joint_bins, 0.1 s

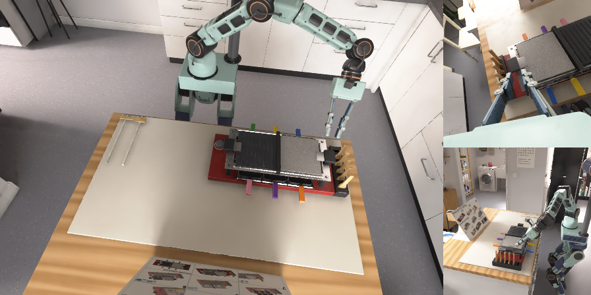R joints -61 41 16 68 -52 72 95, 412 546 182, 62 -7 -78, -10 -99 1, 24. Torso joints 353. Base. Camera 1040 194 892, -57 -4 -82, -13 99 4

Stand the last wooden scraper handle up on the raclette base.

138 116 131 145 138 125 131 44 127 128 128 128
